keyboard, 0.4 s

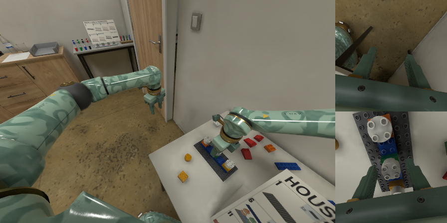R 225 479 225, 0 100 0, 86 0 51, 52. L -64 449 460, 1 100 1, 63 -1 78, 52. Base. Camera 1302, 0 71 70, 100 0 0

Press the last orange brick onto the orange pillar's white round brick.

R> d33 r44 s8 q8
